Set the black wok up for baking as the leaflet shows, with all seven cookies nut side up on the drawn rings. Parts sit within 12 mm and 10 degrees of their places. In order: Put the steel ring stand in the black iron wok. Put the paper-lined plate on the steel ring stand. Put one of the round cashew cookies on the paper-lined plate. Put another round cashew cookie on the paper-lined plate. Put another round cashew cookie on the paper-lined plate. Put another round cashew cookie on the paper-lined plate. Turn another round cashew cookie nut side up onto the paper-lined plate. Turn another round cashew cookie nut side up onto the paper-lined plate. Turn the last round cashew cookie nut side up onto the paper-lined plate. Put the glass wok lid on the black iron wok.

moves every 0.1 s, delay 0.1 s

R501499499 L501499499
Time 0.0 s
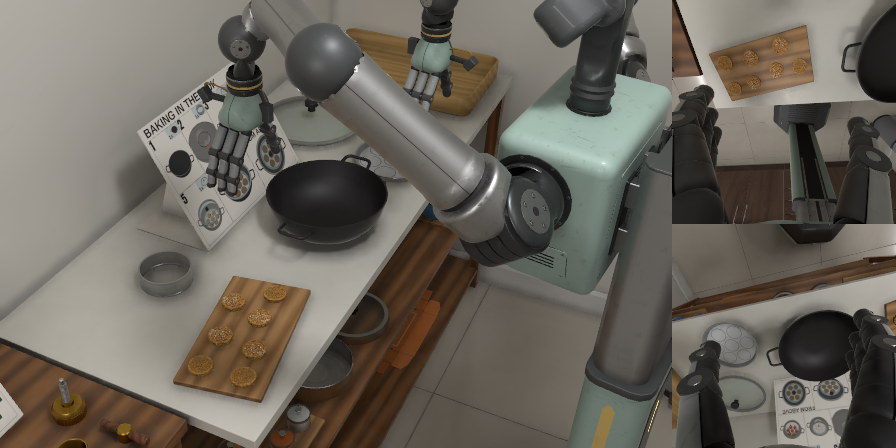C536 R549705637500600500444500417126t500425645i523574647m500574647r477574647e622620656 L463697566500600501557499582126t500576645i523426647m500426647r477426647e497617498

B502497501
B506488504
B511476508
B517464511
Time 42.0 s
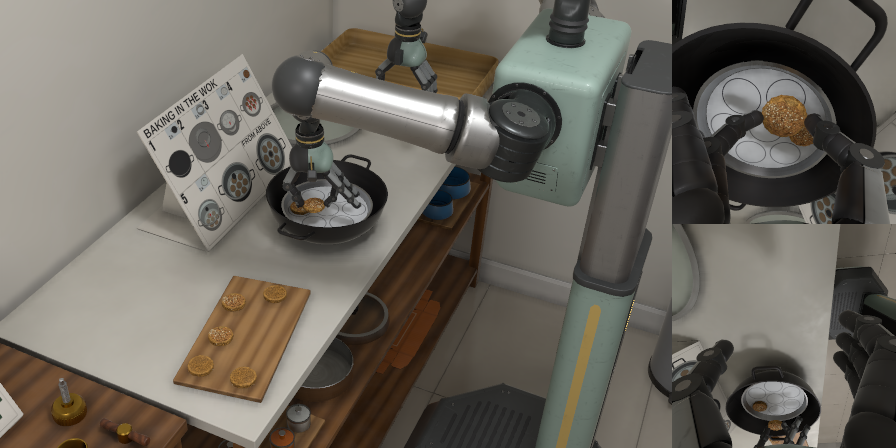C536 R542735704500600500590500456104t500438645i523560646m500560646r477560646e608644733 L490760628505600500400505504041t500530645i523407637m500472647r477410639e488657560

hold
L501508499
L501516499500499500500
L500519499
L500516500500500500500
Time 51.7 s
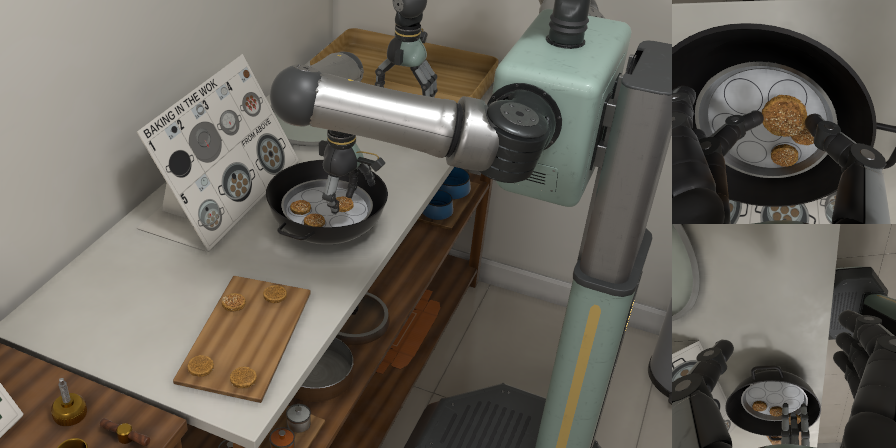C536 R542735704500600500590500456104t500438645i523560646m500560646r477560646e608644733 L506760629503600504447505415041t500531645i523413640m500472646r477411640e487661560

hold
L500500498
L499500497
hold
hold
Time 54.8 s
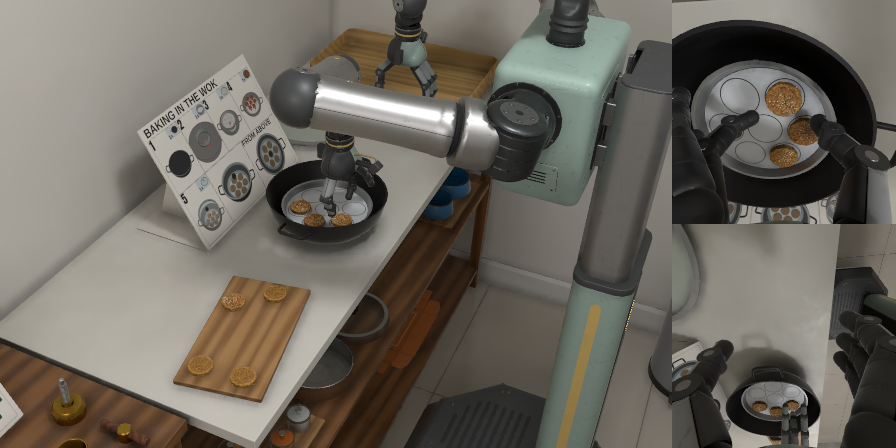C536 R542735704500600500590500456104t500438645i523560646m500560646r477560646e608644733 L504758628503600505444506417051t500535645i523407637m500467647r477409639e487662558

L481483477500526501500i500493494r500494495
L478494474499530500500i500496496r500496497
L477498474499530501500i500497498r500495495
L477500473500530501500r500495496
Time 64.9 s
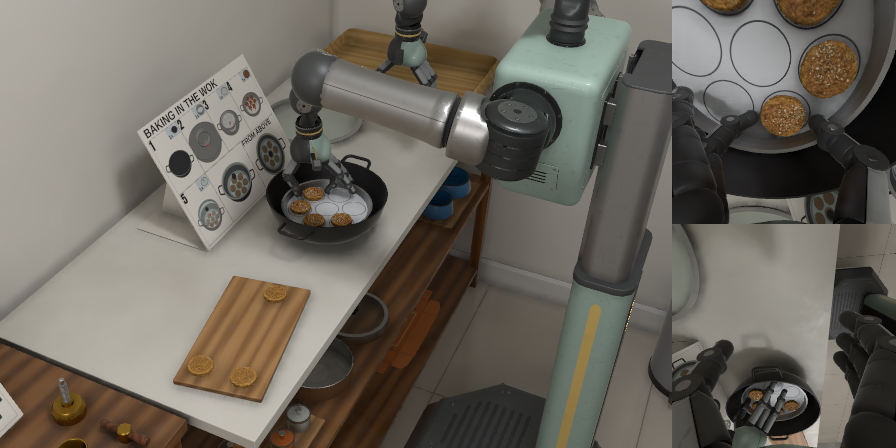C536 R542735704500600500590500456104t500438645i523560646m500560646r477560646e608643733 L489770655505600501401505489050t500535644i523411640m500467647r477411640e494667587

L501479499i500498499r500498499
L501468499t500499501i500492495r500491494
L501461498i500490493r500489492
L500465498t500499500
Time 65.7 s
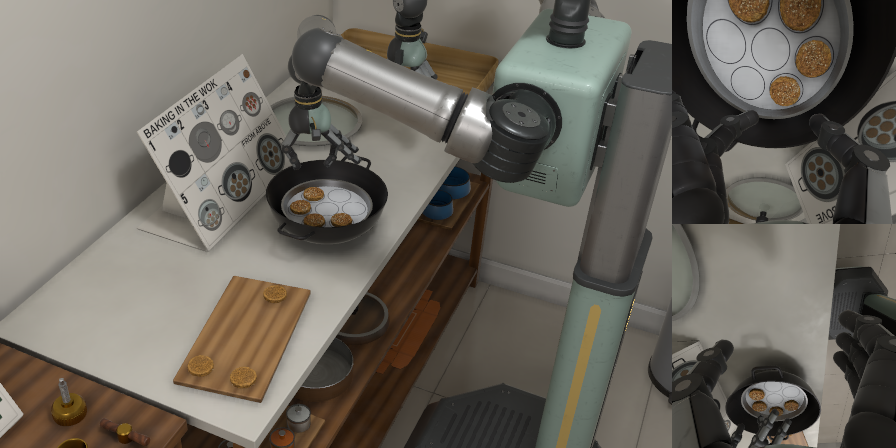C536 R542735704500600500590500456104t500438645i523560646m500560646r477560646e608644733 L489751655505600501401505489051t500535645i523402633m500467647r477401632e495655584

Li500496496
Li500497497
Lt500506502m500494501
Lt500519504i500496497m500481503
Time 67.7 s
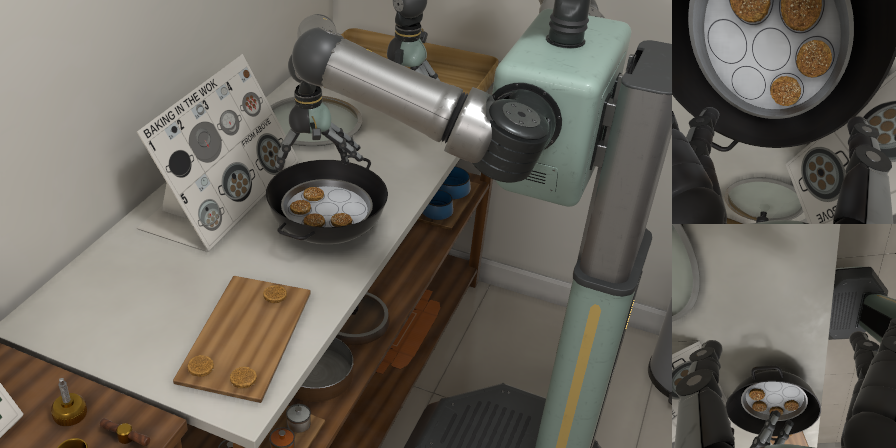C536 R542735704500600500590500456126t500426645i523600632m500574647r477600632e608644733 L489751655505600500401505489126t500576645i523397629m500426647r477397629e495655584

Ri500503498r500503498 L498499485500503500500t500495500m500505500
L495499471501506501500t500492500m500508500
Ri500503497r500503497 L491499457501509501500t500490500m500510500
Ri500502498r500502498 L490499448500511500500t500489500m500510500
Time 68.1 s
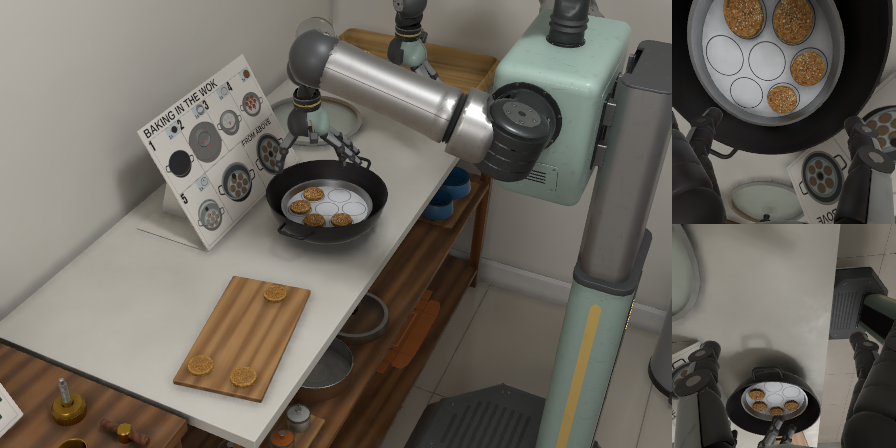C536 R542735704500600500590500456126t500425645i523601631m500574647r477601631e608644733 L488751649505600501400505494122t500571645i523397629m500431647r477397629e493655578

L489499445500512500500t500491500m500511500
L490499446500512500500t500493499m500510499
L490499446500511501500t500494499m500510499e497494453
L490500445500511501500t500494500m500510500e500494453
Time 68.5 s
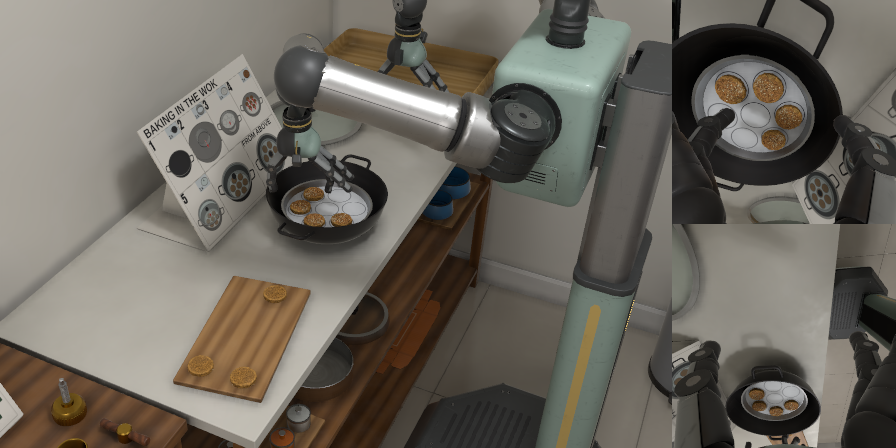C536 R542735704500600500590500456126t500425645i523602629m500574647r477603629e608644733 L483751626504600500401504511098t500560645i523397629m500444647r477397629e489652557

L489499445500512500500t500493500m500511497e503496455
L489499445500512500500t500492500m500512493e506498455
L490499445500512501500t500491500m500508494
L490499446500512501500t500491498m500504494
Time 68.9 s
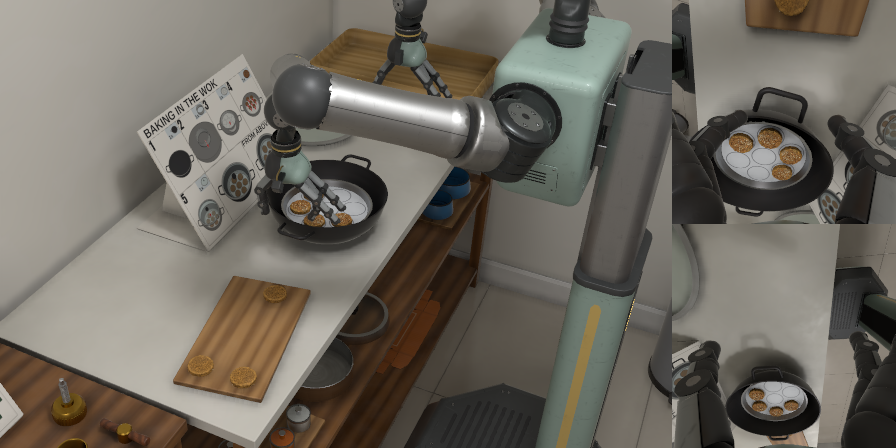C536 R542735704500600500590500456126t500425645i523602629m500574647r477603629e608644733 L477751603503600500404503529078t500553645i523397629m500458644r477397629e490650535

L490499447499511501500t500491496m500502496
L490500446499511500500t500491493
L490500446500512500500m500502498e517504460
L489499445500512501500t500498503i500503503m500506498r500504503
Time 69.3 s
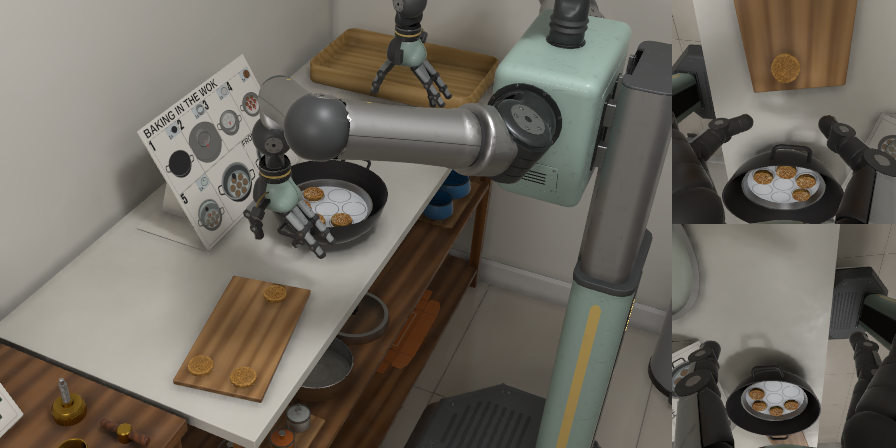C536 R542735703500600500590500456126t500425645i523602629m500574647r477603629e608644733 L473751579502600500411502545062t500543642i523397629m500463638r477397629e495652515

L489500446500511501500t500501501i500501500m500500499r500501500
L490503447500510501500t500498495m500499500
L490508448499509501500t500498498m500501500r500499500
L491514448499508500500t500500497m500498501r500498499
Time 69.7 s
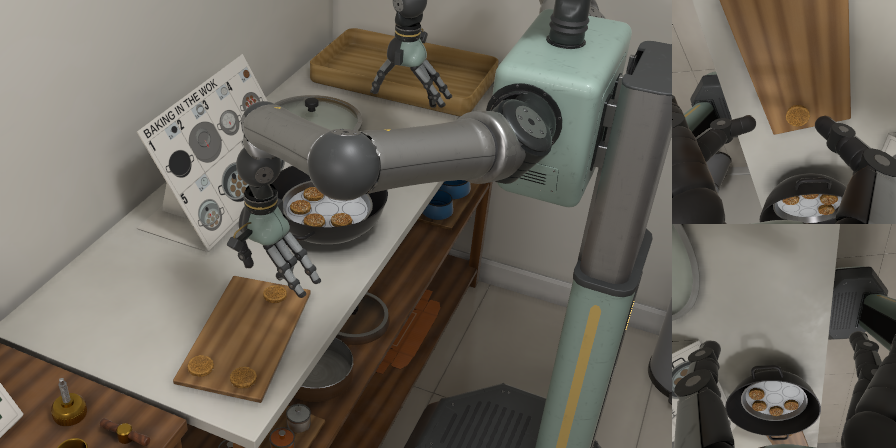C536 R542735703500600500590500456126t500425645i523602629m500574647r477603629e608644733 L467752556501600501419500559057t500540641i523400631m500465636r477399630e505657497

L490520451499505500500t500500497i500498498
L491525454499503501500t500500497m500498500e514525481
L492529456i500495496e512526485
L493530458t500500499e510520489
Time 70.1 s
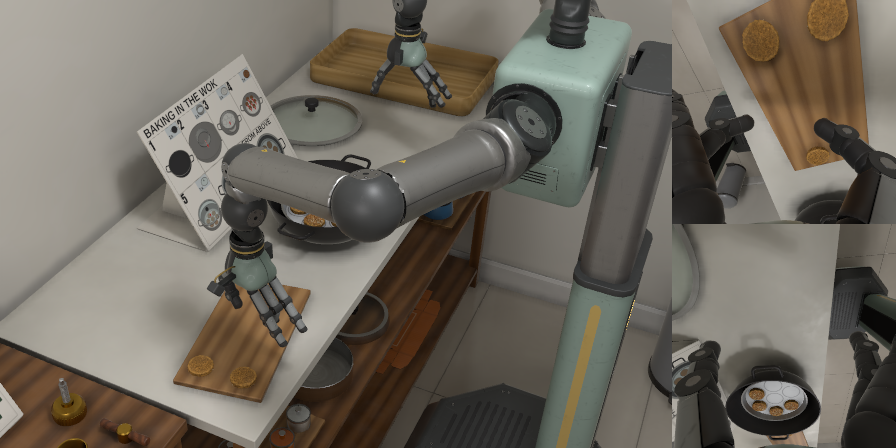C536 R542735703500600500590500456126t500425645i523602629m500574647r477603629e608644733 L462760534501600500425500566057t500538636i523403634m500464637r477398630e513667486

L494524468e506514493
L496517478
L499508488i500498498
hold
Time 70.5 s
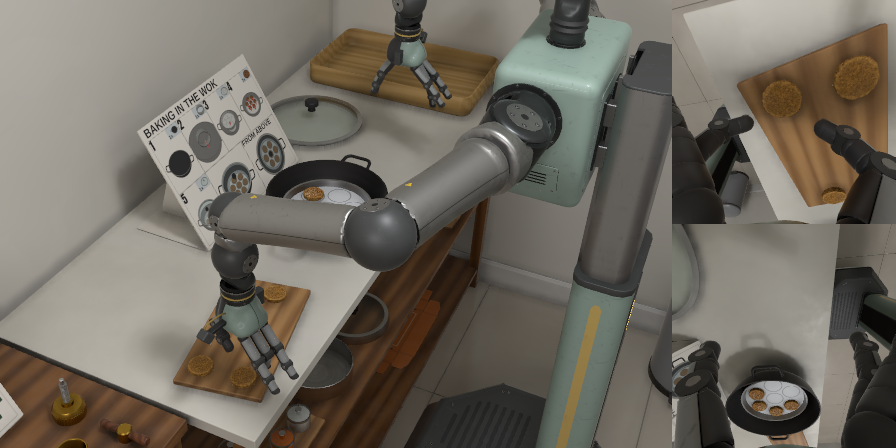C536 R542735703500600500590500456126t500425645i523602629m500574647r477603629e608644733 L459772519501600500425500566057t500538635i523399630m500464636r477399630e516673482

L501499501500500500500
L501499501i500498498
hold
hold
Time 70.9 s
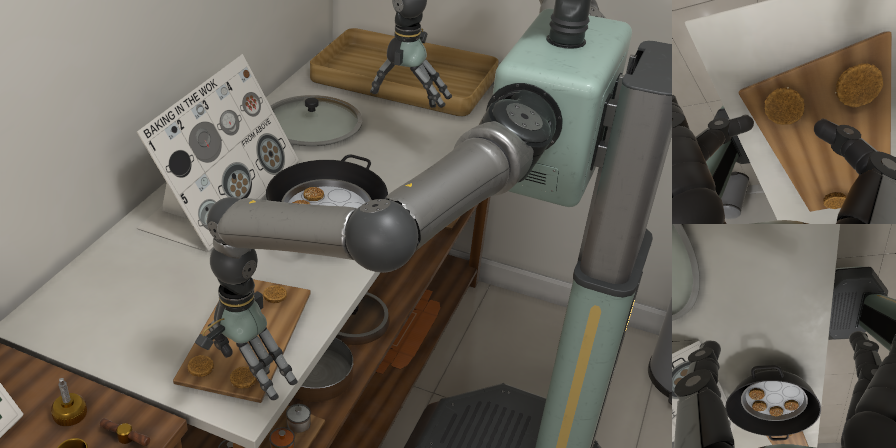C536 R542735703500600500590500456126t500425645i523602629m500574647r477603629e608644733 L459773518500600500425500566057t500538635i523399631m500464636r477399630e517674481

Li500497497
L502498502
hold
L502498502
hold
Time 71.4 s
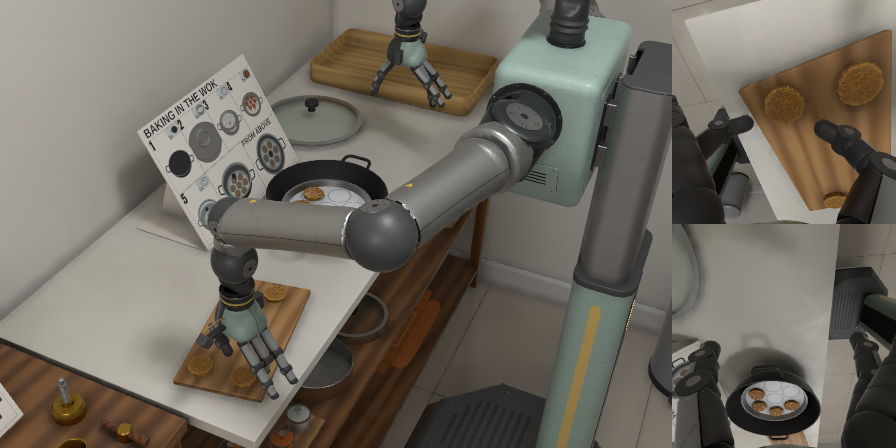C536 R542735703500600500590500456126t500425645i523602629m500574647r477603629e608644733 L459772519500600500425500566057t500538635i523399631m500464636r477399630e517674481

L501499500
hold
L501504499
L501514498
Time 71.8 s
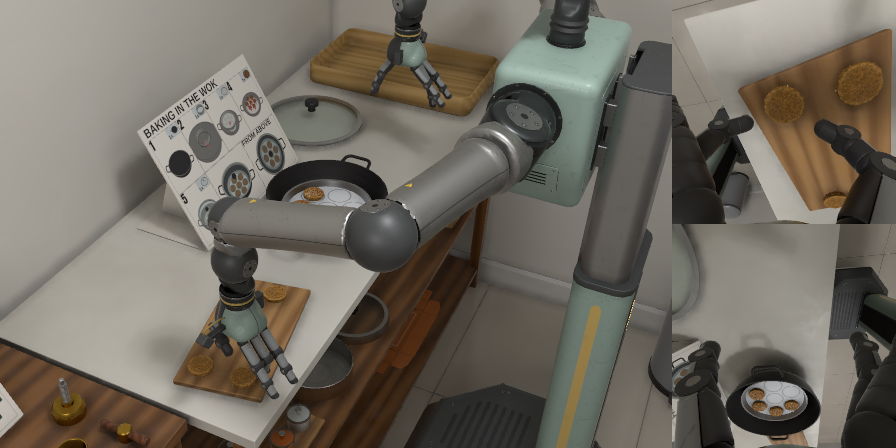C536 R542735703500600500590500456126t500425645i523602629m500574647r477603629e608644733 L459773519500600500425500566057t500538635i523399631m500464636r477399630e517674481

L502520498
L501518499
L501512499
L502505500
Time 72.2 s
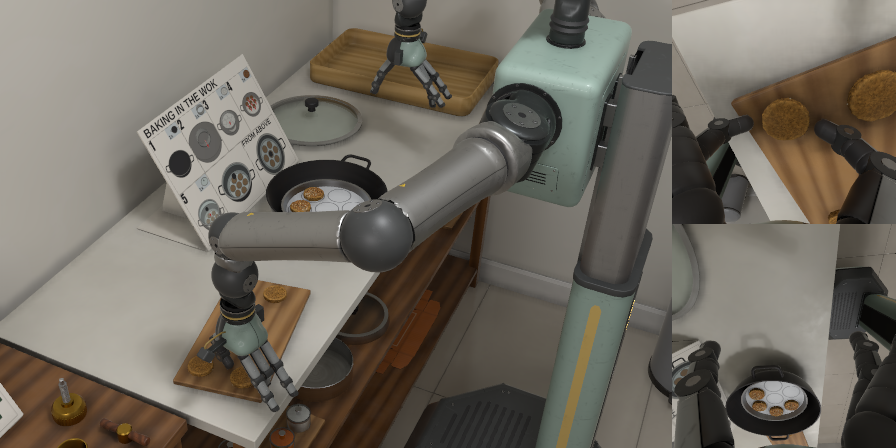C536 R542735703500600500590500456126t500425645i523602629m500574647r477603629e608644733 L459780518501600500425501566057t500538635i523399631m500464636r477399630e515675483

hold
L502500500
hold
R498500496497501500500t500504500m500497500 Lt500497496i500498498m500503496
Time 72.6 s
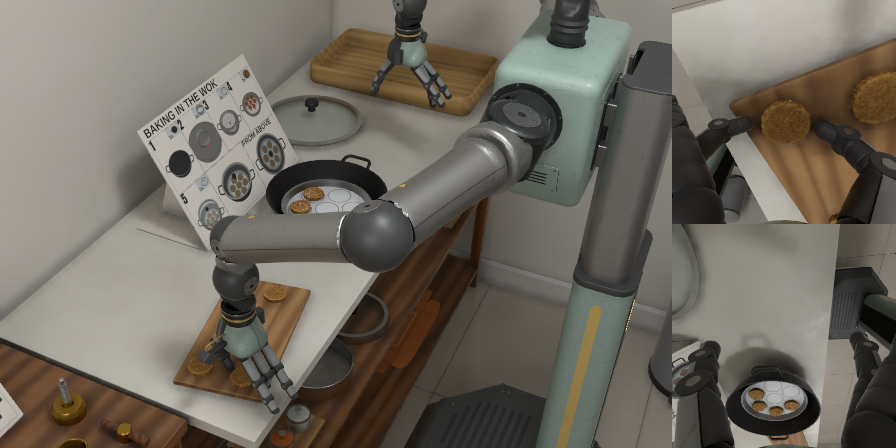C536 R542735703500600500590500456126t500425645i523602629m500574647r477603629e608644733 L459781518500600500425500566057t500538635i523399631m500464636r477399630e515675483

R492499486491502499500t500507500m500493500 Lt500493494m500507494
R485499476485504499500t500510500m500491500 L501500500t500490495m500510495
R479499467480505499500t500511500m500490500 L501500500t500490497m500510498
R475499462477506499500t500510500m500490500 L501500500m500506499
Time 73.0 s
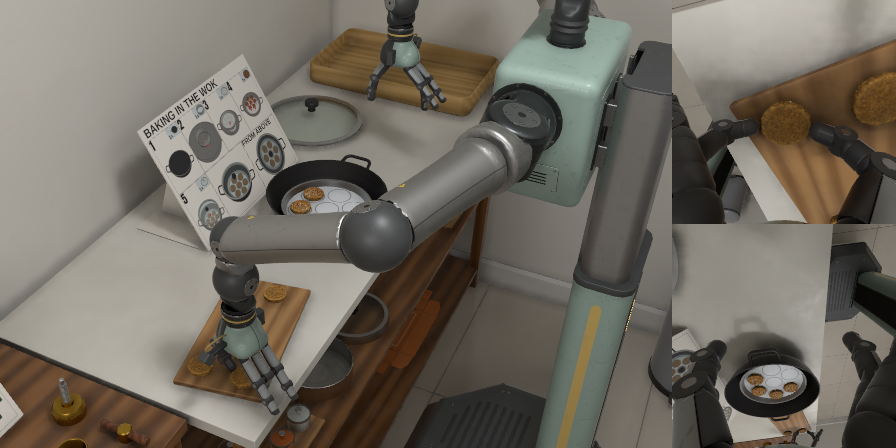C536 R537734695501599484588492452115t500433645i523603629m500566647r477603629e605645733 L459781518500600500425500566043t500531630i523400632m500471631r477399630e515675483

R473500459475507498500t500508500m500490500 L501500500t500504503m500501499
R474500459475507498500t500506500m500490500e484520501 Lt500505504i500499499m500505498r500500499
R474500460475506499500t500506499m500490499 Lt500503503i500502501m500506497r500503503
R474500459474506499500t500506499m500490499 Lt500500501i500504503m500506498r500505504
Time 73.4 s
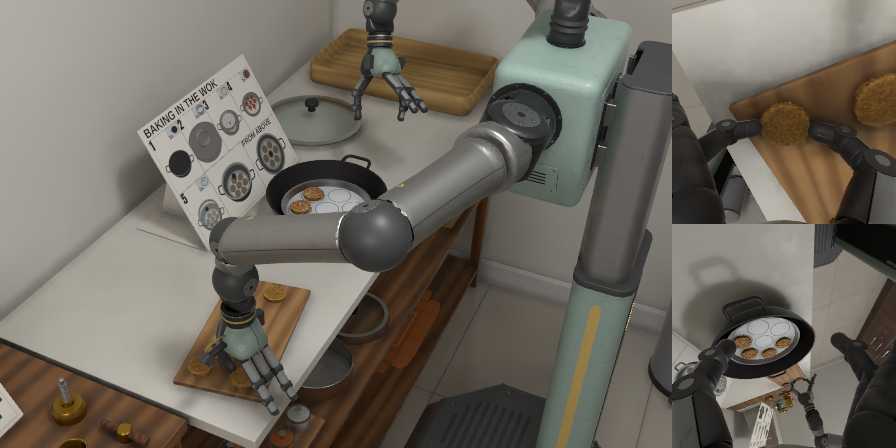C536 R525734677500587451582472451094t500442645i523603629m500554647r477603629e598653733 L459782518500600500425500566042t500533632i523401632m500474630r477400632e515675483

R474500458474507499500t500507500m500489500 Lt500497497i500504503m500504499r500504503
R474500459475507499500t500508500m500495500 L501499501m500504500r500504503
R474501458475507499500t500508500m500495500 L501496501t500496497i500501500r500506504
R475501458475507500500t500509500m500495500 L502489501i500501500m500505499r500507505
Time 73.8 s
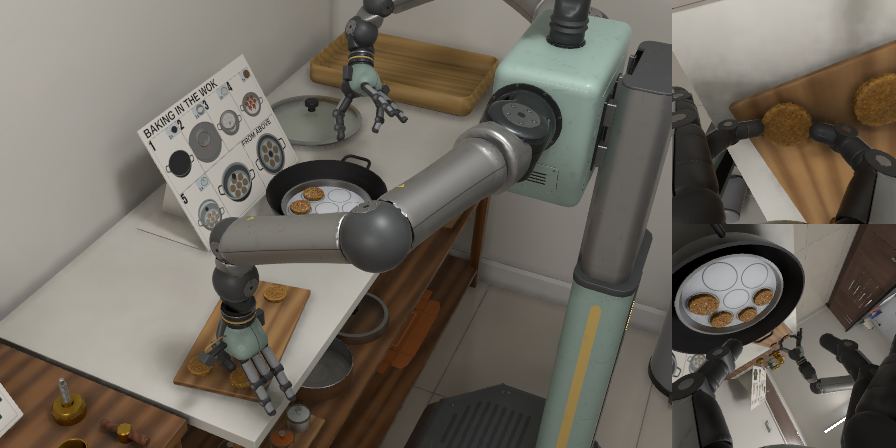C536 R514734660497566425578454457078t500448645i523603629m500544647r477603629e592667734 L459782518500600500425500566041t500533631i523408638m500475630r477405635e515675483

R475501458474507500500t500509500 L502477502501500500500r500507504
R475501458474508499500t500499500i500499501m500496500r500499501e488550489 L504467508505500500500i500499499m500506498r500507504
R475502457474508499500t500502500i500495504m500491499r500495504 L508460520512501500500r500506503
R476501457476507499500t500498500i500501500m500499500r500501500 L512463531518502499500t500497498i500497498r500507503
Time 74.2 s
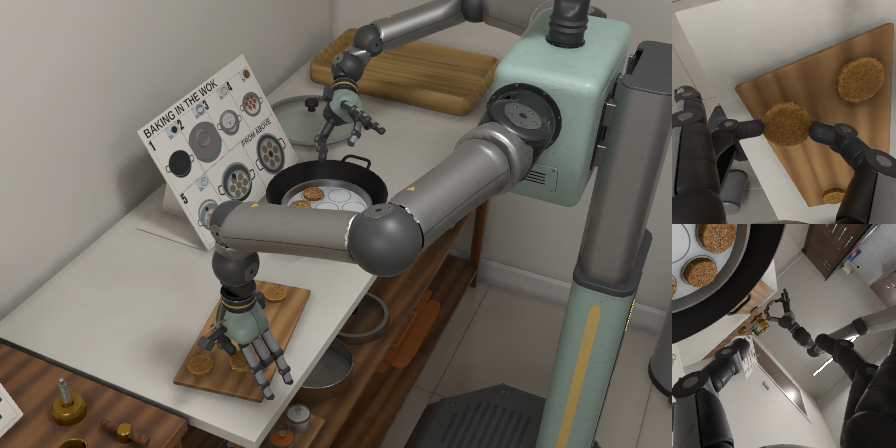C536 R501734639489530405572437471066t500455645i523602629m500539647r477602629e586687730 L460771521500600506425496566040t500532630i523414642m500475631r477414641e518674480

R477502456477506499500t500503500i500501499m500502500r500501499 L515471539523503498500
R480501460482506499500t500504500 L516478545526504497500m500505499r500506503
R487501467489504500500m500502500 L517480548528504497500
R495499479t500503500 L517480548528504498500
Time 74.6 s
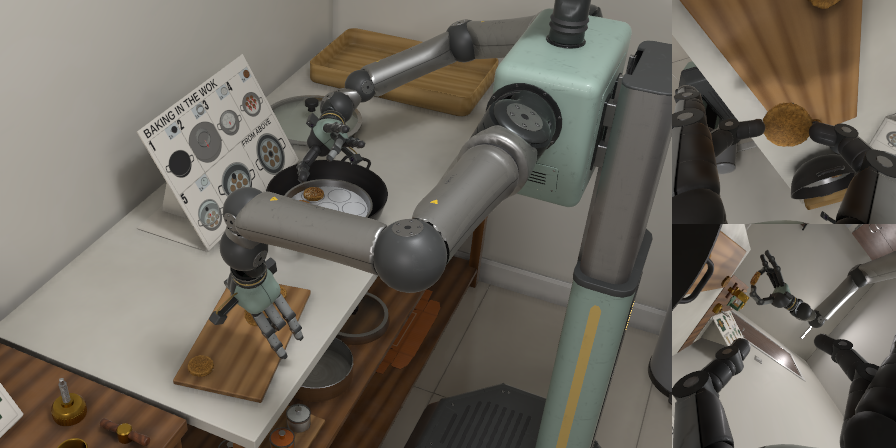C536 R491734621481502402569429485064t500457645i523602629m500539646r477602629e580708720 L466759539504592539428475565040t500532629i523414642m500475631r477421644e526677475

R500499491 L517480548529503498500
L517480549529503498500
L517481549529504498500
R501499500 L517481549529504498500
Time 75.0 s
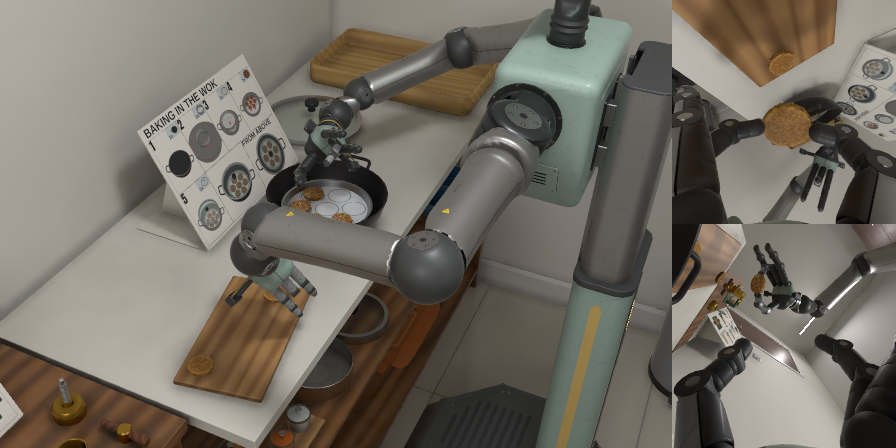C536 R490734618481500402569429486062t500459645i523602629m500539646r477602629e578711717 L473750560509568572430452554040t500532629i523414642m500475631r477422645e532679471

L517482548529503498500
L517482549529503498500
L518481550529503498500
L517482549527503499500e471502519
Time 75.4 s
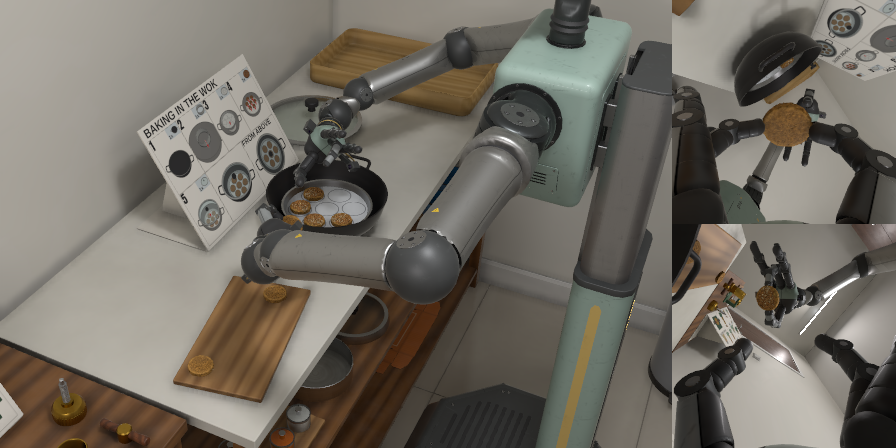C536 R490734617480500402569429486062t500459645i523602629m500539646r477602629e578711717 L480741581516533593431436535040t500532629i523414642m500475631r477422645e530680472

L517484549525502499500e466509525
L516488546521502498500e466515526
L513493537513501498500e473513522
L508497525
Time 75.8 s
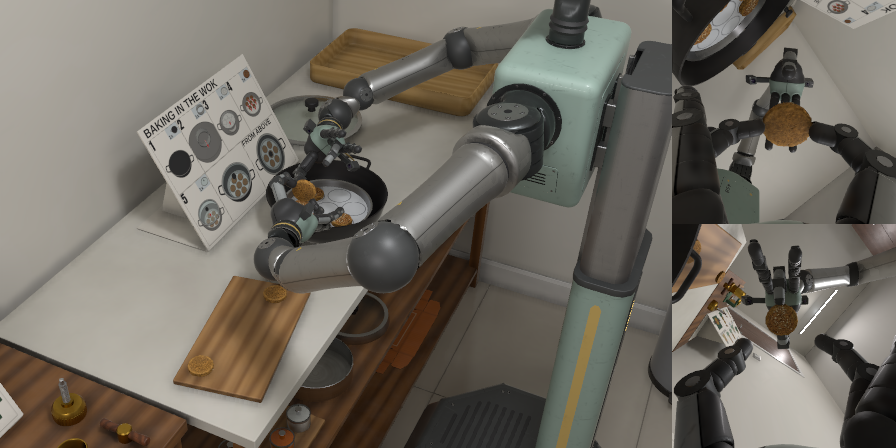C536 R490734618480500402569429486062t500459645i523602629m500539646r477602629e578711717 L486735601520502598431430516040t500532629i523414642m500475631r477422645e518682481

L504498511
L503499503
hold
hold
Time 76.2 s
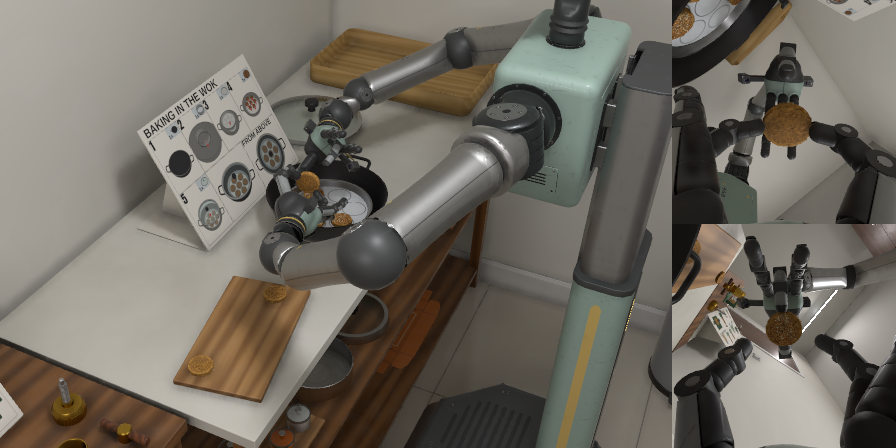C536 R490734617480500402569429486062t500459645i523602629m500539646r477602629e578711717 L487735605520500598430430514040t500532629i523414642m500475631r477422645e514684484

hold
hold
R501499502 L501500501
hold
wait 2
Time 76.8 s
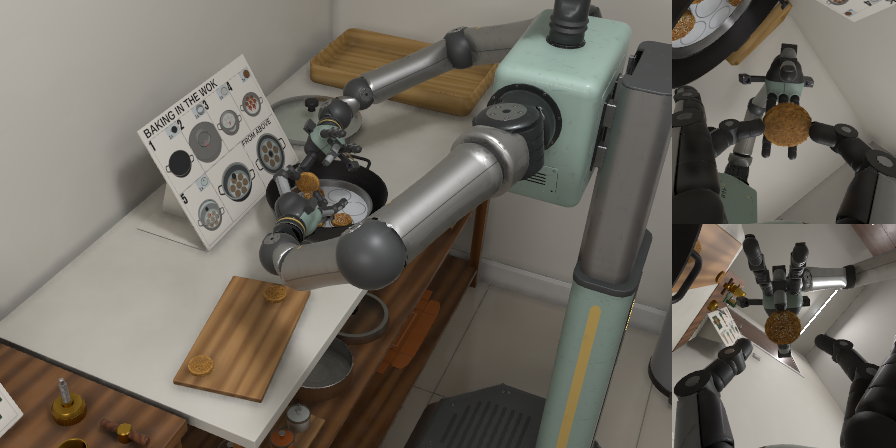C536 R490734618481500402569429486062t500459645i523602629m500539646r477602629e578711717 L487735606520500598430430514040t500532629i523414642m500475631r477422645e513684485

R499499489
R497499479
R496499477
R497499482
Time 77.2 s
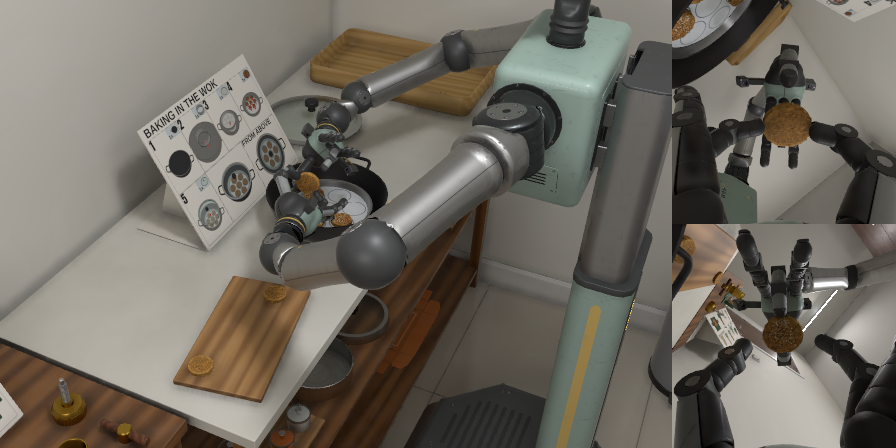C536 R488734612481500402569429486062t500459645i523602629m500539646r477602629e576712715 L487735606520500598430430514040t500532629i523414642m500475631r477422645e513684485

R500498491
hold
R502499501 Lm500506498
hold
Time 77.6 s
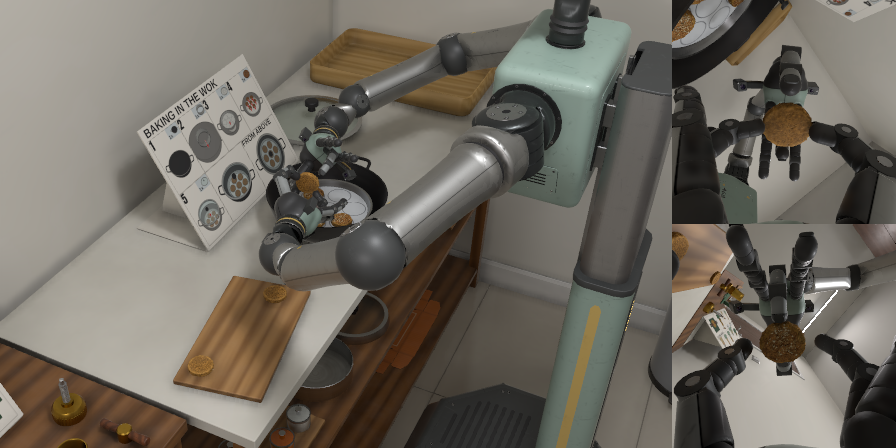C536 R488734608480500402569429486062t500459645i523602629m500539646r477602629e574713713 L487735606520500598430430514040t500532629i523414642m500475631r477422645e513684485

Rt500502500m500498500
Rt500505500m500495500
Rt500508500m500491500
Rt500511500m500489500 L502499500
Rt500512500m500489500
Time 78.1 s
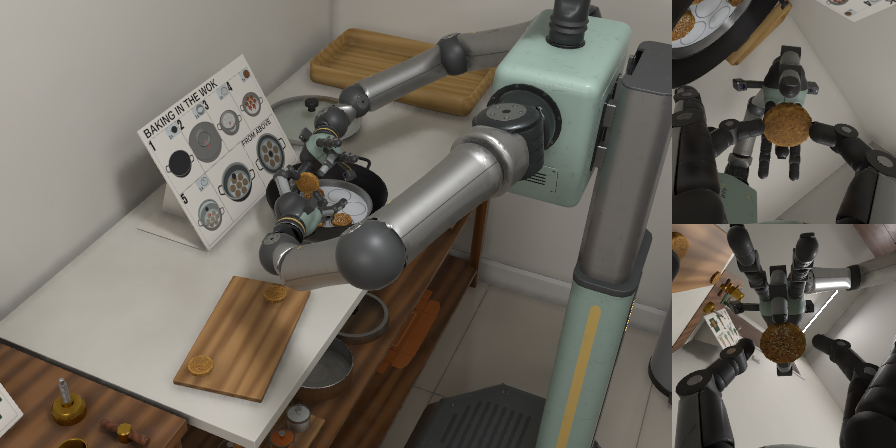C536 R488734608480500402569429486055t500462645i523602629m500535646r477602629e574713713 L487735606520500598430430514040t500532629i523414642m500475631r477422645e513684485

Rt500503499i500499501m500496499r500499501
Rt500502499i500495504m500496499r500495504
Ri500494505r500494505
Rt500505499i500494505m500493499r500494505
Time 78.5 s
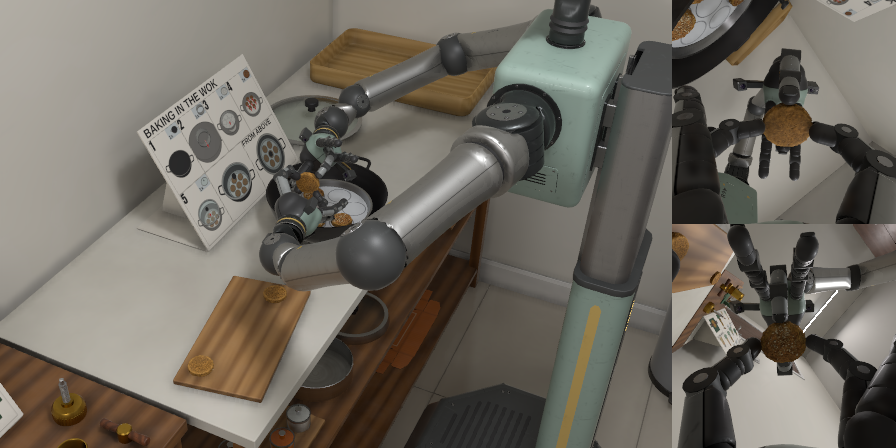C536 R488734608480500402569429486043t500468645i523601630m500529646r477601630e574713713 L487735606520500598430430514040t500532629i523414642m500475631r477422645e514684485

Ri500495504r500495504
Ri500495504r500495504
Ri500495503r500495503
hold
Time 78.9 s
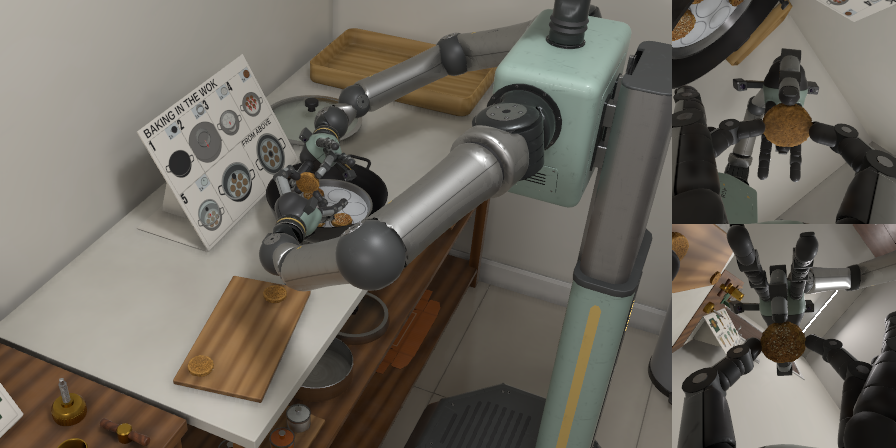C536 R488734608480500402569429486042t500469645i523594636m500528647r477594636e574713713 L487735606520500598430430514040t500532629i523414642m500475631r477422645e513684485

Lt500497499i500498499m500505498
Lt500499500i500499500m500502500
Lt500500501m500499500
Lt500501501
Lt500501502m500499500
Lt500502503m500498500
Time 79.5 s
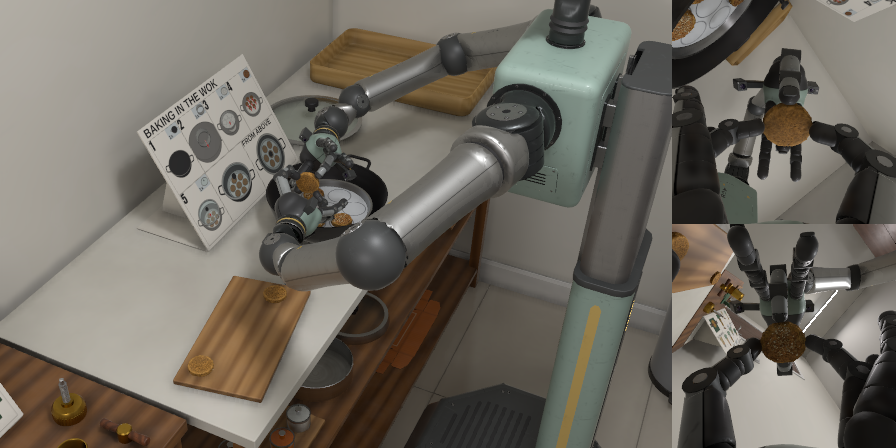C536 R488734608480500402569429486042t500469645i523591638m500529647r477591638e574713713 L487735606520500598430430514041t500533630i523414642m500474631r477422645e514684485

Lt500504505i500498499m500496500r500498499
Lt500506509i500493495m500491503r500491495
Lt500507508i500490493m500491505r500484491
Lt500505505i500488491r500483490
